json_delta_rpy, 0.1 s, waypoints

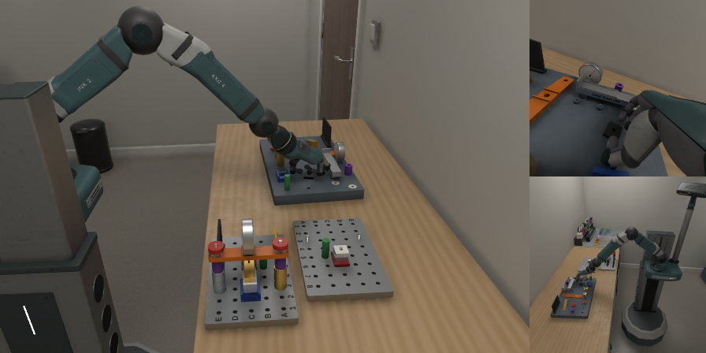R 237 -651 38, 35 -8 -93, -22 -97 0, 20, tips 17 22 106, 17 71 108, 6 43 74. Base. Camera -827 -480 596, 89 -4 -46, -5 -100 -2

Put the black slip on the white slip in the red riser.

{"arm": {"position": {"x": 0.4, "y": 0.3, "z": -8.2}, "rotation": {"roll": -0.1, "pitch": 0.1, "yaw": -0.1}, "thumb": {"thumb_x": 0.0, "thumb_y": -0.2, "thumb_z": 0.0}, "index": {"index_x": 0.1, "index_y": 0.3, "index_z": -0.2}, "middle": {"middle_x": 0.0, "middle_y": 0.0, "middle_z": 0.4}}, "base": {"forward": 0.6, "left": 0.0, "turn_left": 0.0}}
